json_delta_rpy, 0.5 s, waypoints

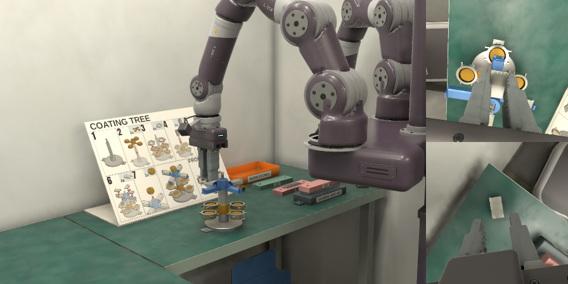R 244 -381 79, -23 -15 -96, -56 83 0, 32. L 408 177 147, 0 0 -100, 98 -21 0, 19. Base. Camera -443 1281 519, 59 -78 -20, -80 -60 -3

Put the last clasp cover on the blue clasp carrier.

{"right": {"position": {"x": -4.0, "y": -13.6, "z": -30.4}, "rotation": {"roll": -1.0, "pitch": 0.3, "yaw": -1.0}}, "left": {"position": {"x": -0.1, "y": 0.0, "z": -0.2}, "grip": 0.00}, "base": {"forward": 0.0, "left": -0.1, "turn_left": 0.0}}
